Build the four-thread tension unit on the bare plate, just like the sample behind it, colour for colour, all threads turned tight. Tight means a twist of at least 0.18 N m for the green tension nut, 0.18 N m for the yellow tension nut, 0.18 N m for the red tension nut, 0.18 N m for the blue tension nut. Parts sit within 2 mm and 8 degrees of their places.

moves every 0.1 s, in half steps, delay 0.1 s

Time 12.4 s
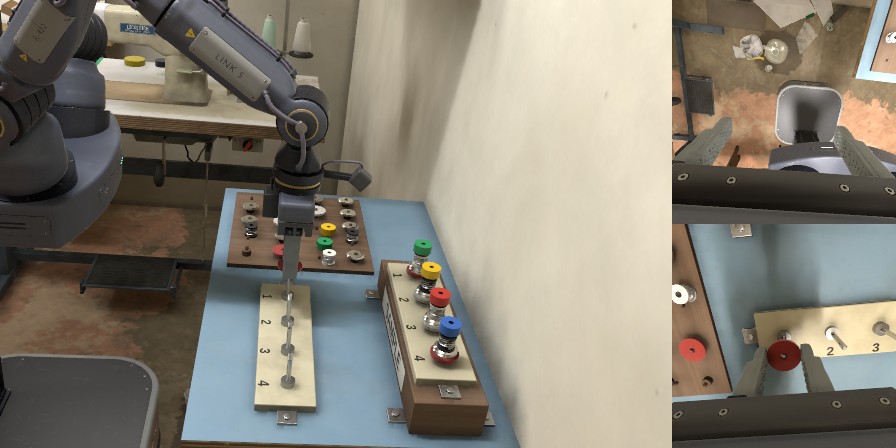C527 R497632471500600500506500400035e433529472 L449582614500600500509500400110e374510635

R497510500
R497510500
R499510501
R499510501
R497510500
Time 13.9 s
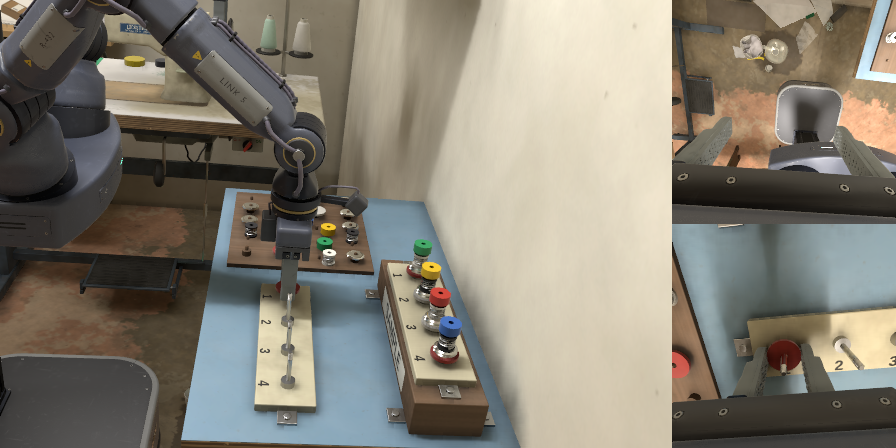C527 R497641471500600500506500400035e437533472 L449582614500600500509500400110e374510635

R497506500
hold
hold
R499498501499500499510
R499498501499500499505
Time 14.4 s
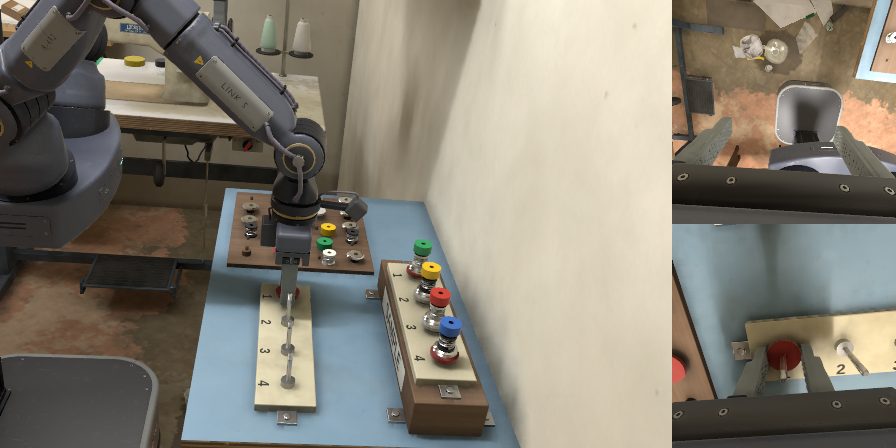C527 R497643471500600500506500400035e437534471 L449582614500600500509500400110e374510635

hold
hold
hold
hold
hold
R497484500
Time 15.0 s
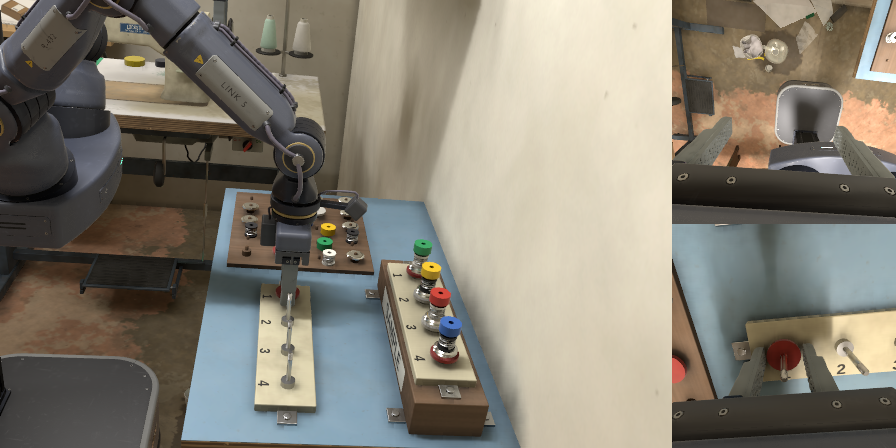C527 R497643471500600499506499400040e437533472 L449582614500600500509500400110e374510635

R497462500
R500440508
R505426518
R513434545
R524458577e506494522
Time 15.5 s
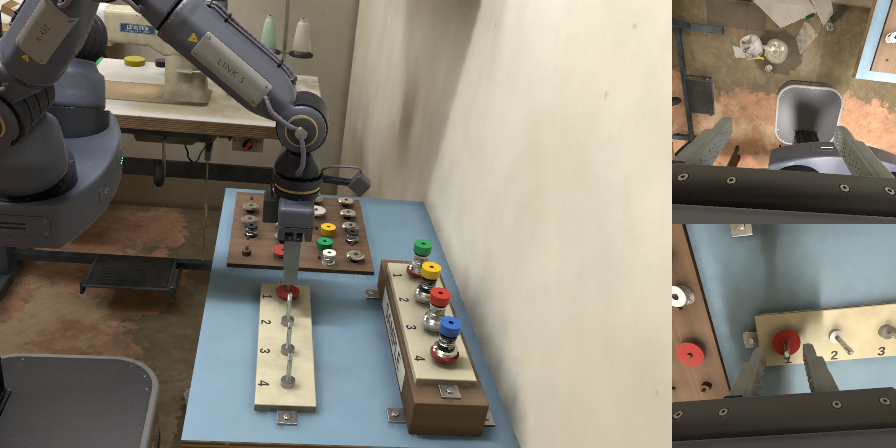C527 R497635472500600499506499400040e433529473 L449582614500600500509500400110e374510635

R530482597e525506529
R533494602e534510540
R533498608
R533498608
R531498607
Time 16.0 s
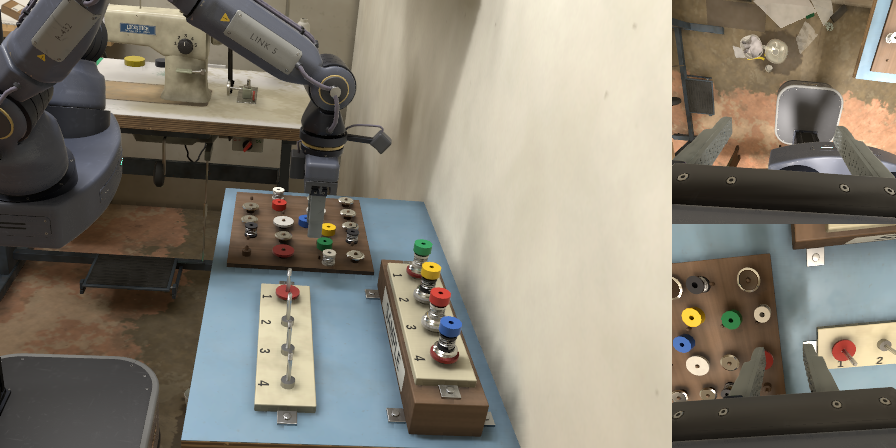C527 R506627497500600499506499400040e439529482 L449582614500600500509500400110e374510635

R531498604
R531500604
R531502607
R530506600
R528514593
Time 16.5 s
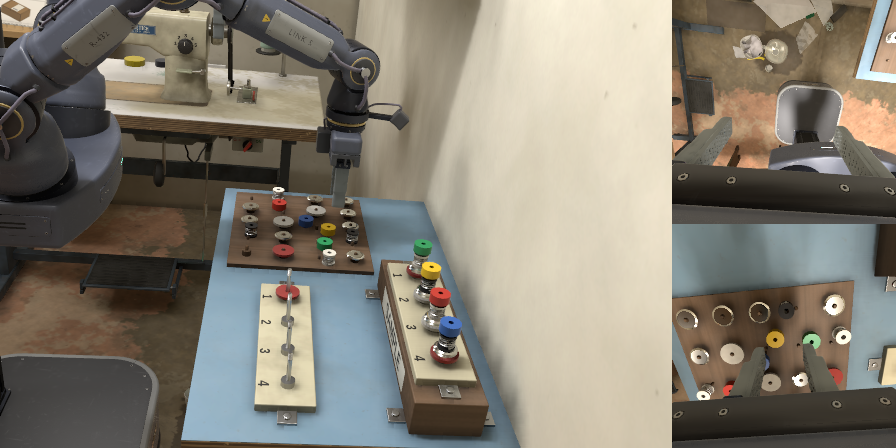C527 R514627522500600499506499400040e449535498 L449582614500600500509500400110e374510635

R524528577
R517542555
R509546531501500499500
R505542513
R500524500
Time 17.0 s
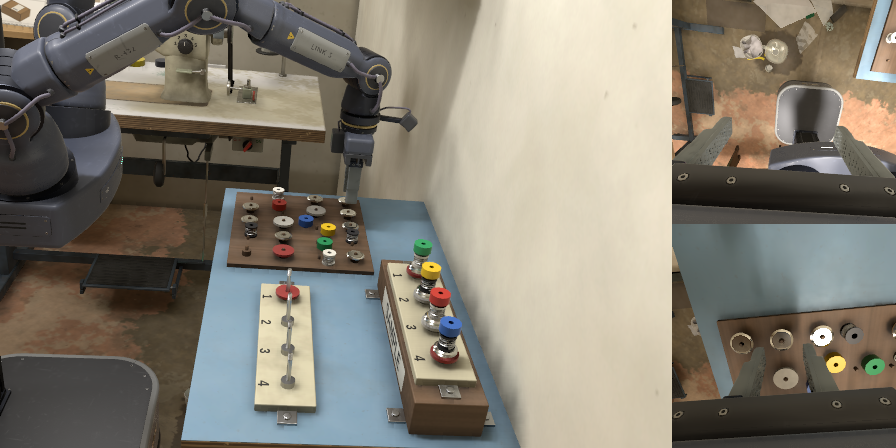C527 R520636543500600499506499400040e456546511 L449582615500600500509500400110e374510635

hold
hold
R499498499
hold
R499502499
R499512499
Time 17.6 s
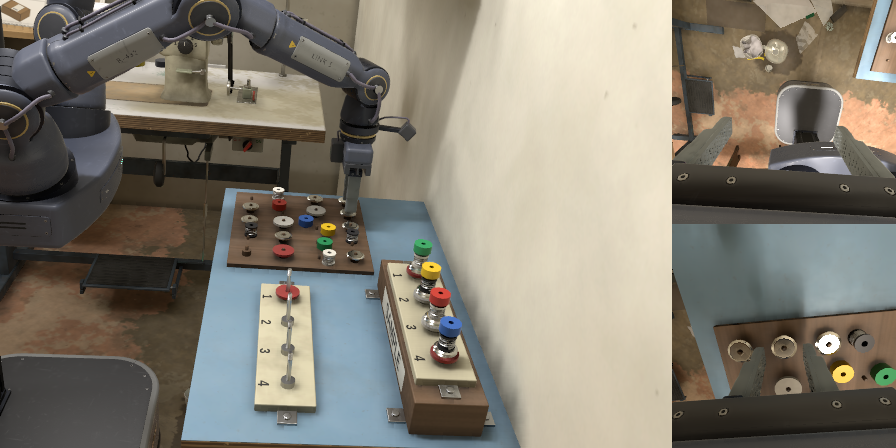C527 R521639544500600500506500400040e457547511 L449582614500600500509500400110e374510635

R497520497
R497522497
R497518500
hold
R499500499
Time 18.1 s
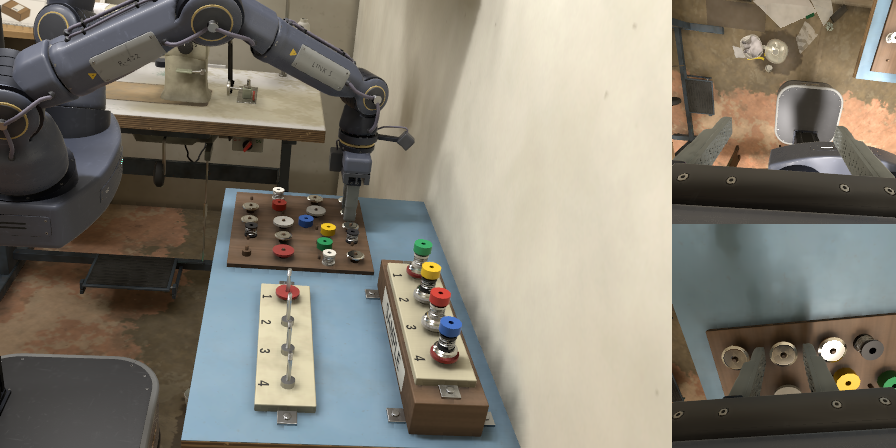C527 R521643543500600500506500400040e458549511 L449582614500600500509500400110e374510635

hold
hold
R499498499500500500484
hold
hold
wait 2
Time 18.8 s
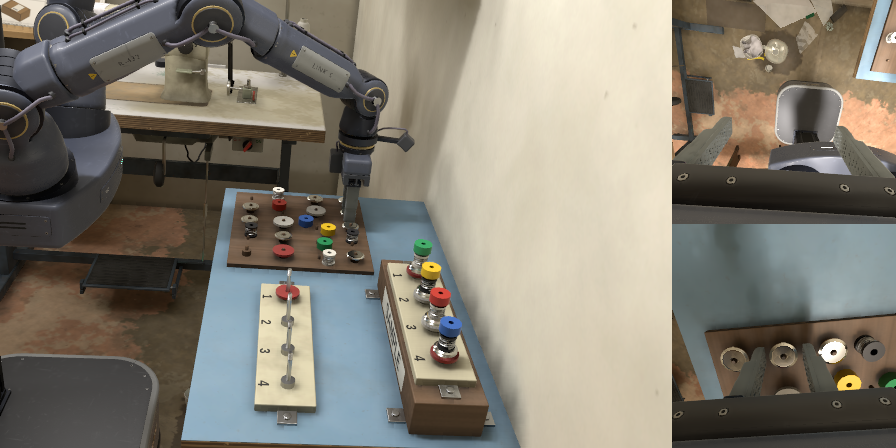C527 R521644543500600500506500400032e459549511 L449582614500600500509500400110e374510635

hold
R497494500
R497476500500500500492
R497454497
R495434490
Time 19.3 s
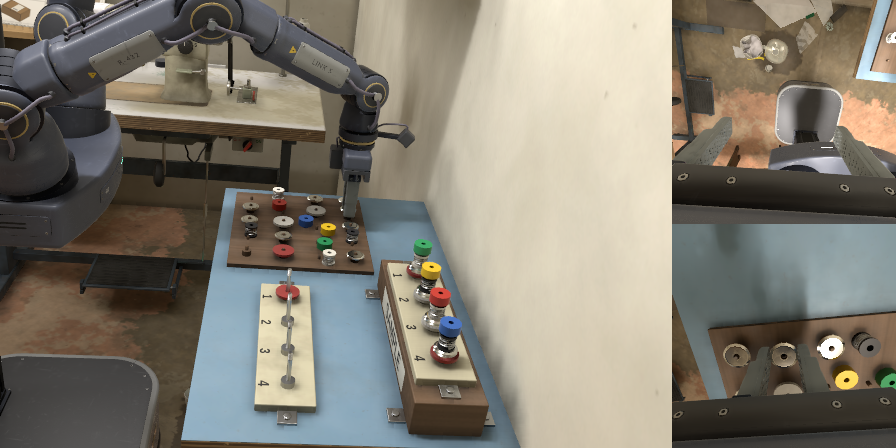C527 R521641543500600499506499400028e458548511 L449582614500600500509500400110e374510635

R491426478
R482438450
R474458423
R469480408
R467492403
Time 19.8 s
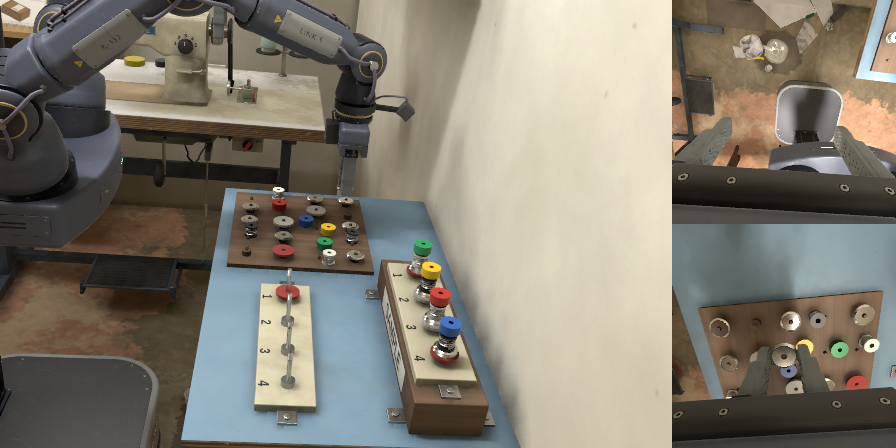C527 R517627533500600499507499400028e451538503 L449582614500600500509500400110e374510635

R466496399
R466498399e468480437
R464498398
R466498399
R466498402
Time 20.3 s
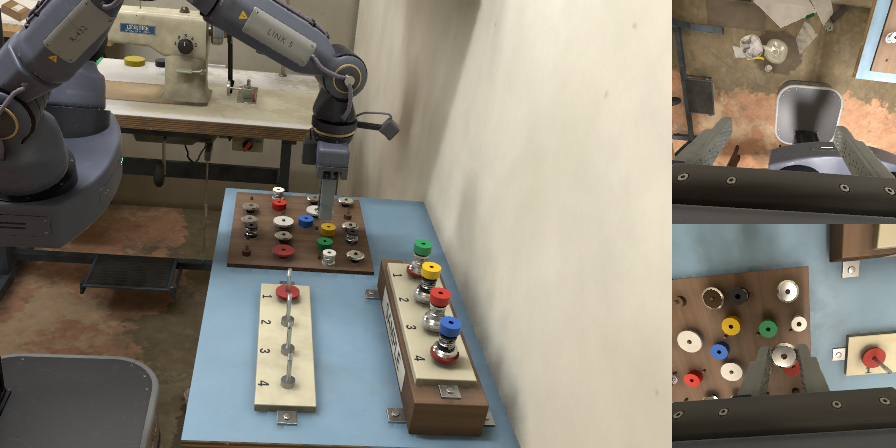C527 R509626506500600500507500400028e442530487 L449582614500600500509500400110e374510635

R466500402
R467500401
R469500405
R472506419
R475514436
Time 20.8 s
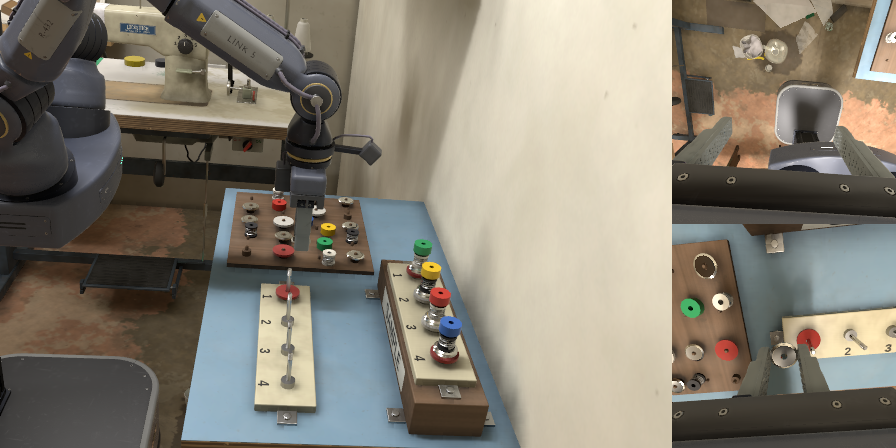C527 R500626478500600500506500400028e433527476 L449582614500600500509500400110e374510635

R485522461
R494522486
hold
R499502501
hold
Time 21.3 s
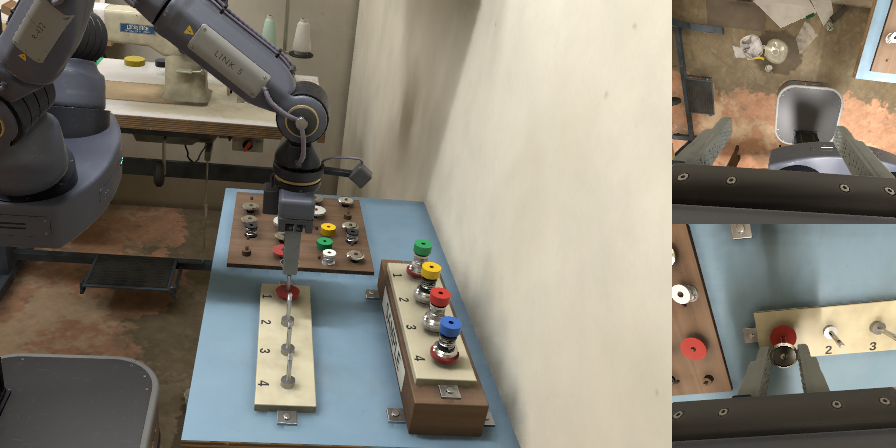C527 R497631471500600499506499400028e432528472 L449582614500600500509500400110e374510635

hold
R499500501
R499502501
R499506501
R499508501
R497510500
R497510500
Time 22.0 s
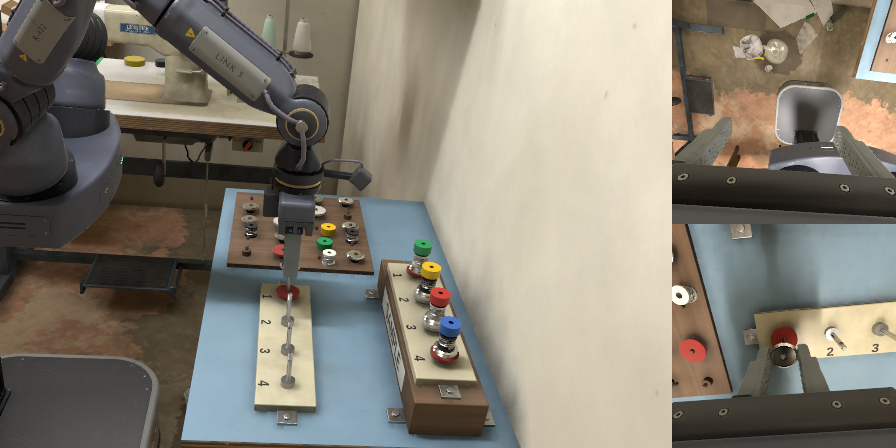C527 R497632471500600500507500400028e432529472 L449582614500600500509500400110e374510635

R497510500
R499510499
R499510499
R499510501
R499510501
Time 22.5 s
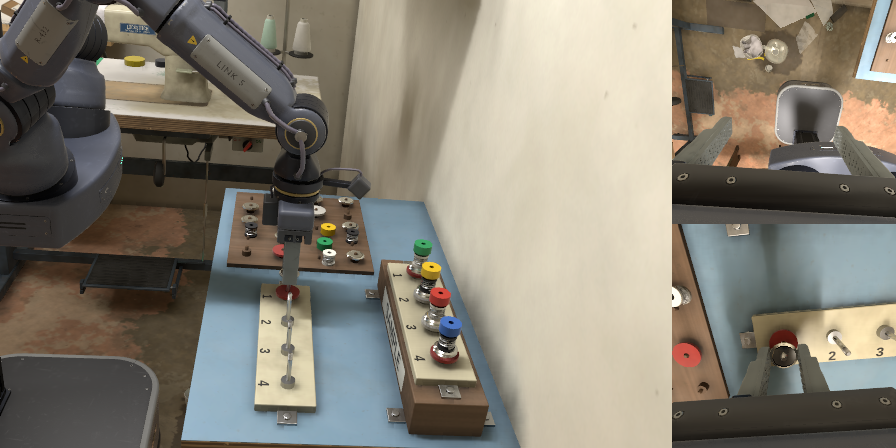C527 R497635471500600500506500400028e434530472 L449582614500600500509500400110e374510635

R497510500
R497508500
R497510500
R499510501
R499510501
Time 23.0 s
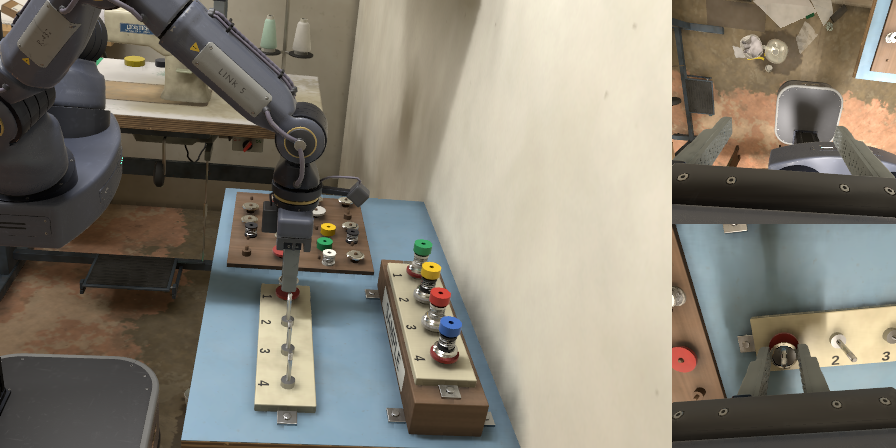C527 R497638471500600500506500400028e435531472 L449582614500600500509500400110e374510635

R497510500
R499510499
R500508500
R499502501
hold
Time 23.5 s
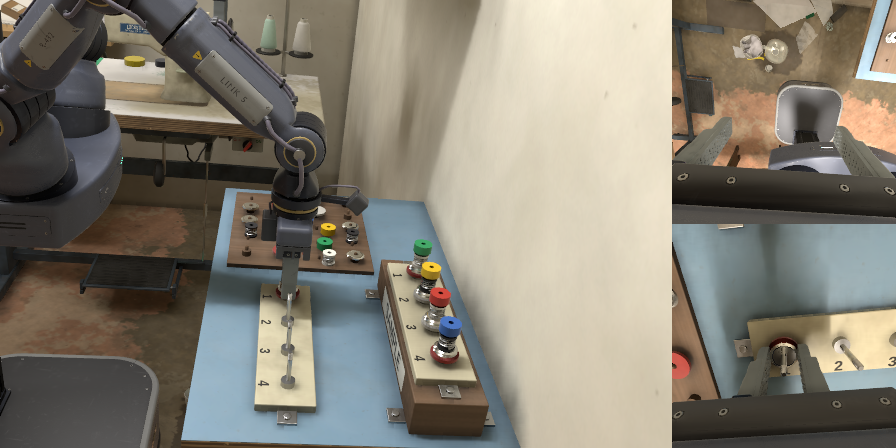C527 R497641471500600500506500400028e437533471 L449582614500600500509500400110e374510635

hold
hold
R499498499500500500510
R499498499500500500508
R499498501
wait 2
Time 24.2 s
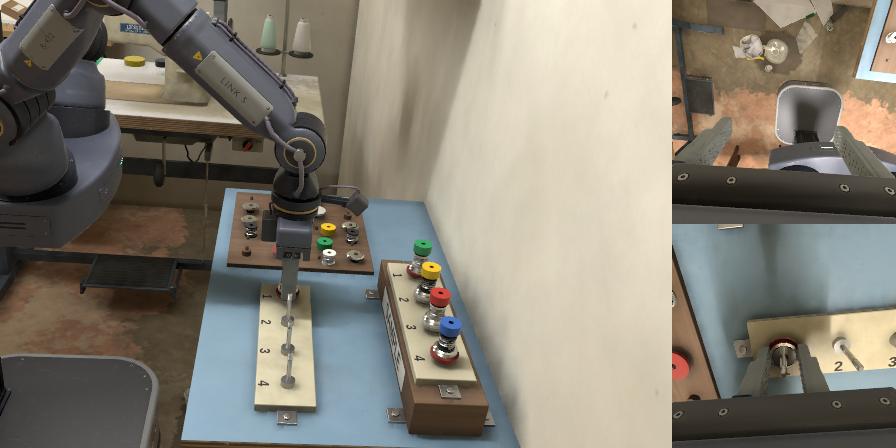C527 R497641471500600500506500400034e436533471 L449582614500600500509500400110e374510635

hold
R497488500
R497466500
R498446511
R495432531
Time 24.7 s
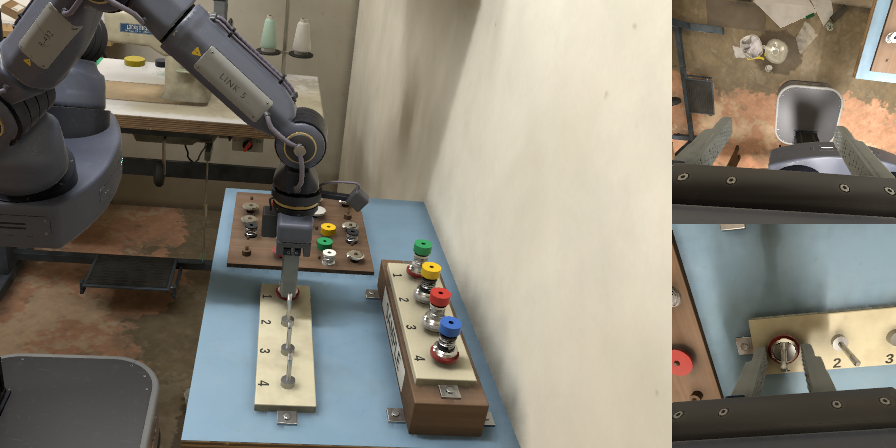C527 R497638471500600500506500400036e435531472 L449582614500600500509500400110e374510635

R492438558
R488464585
R488486604
R488498612
R486504608
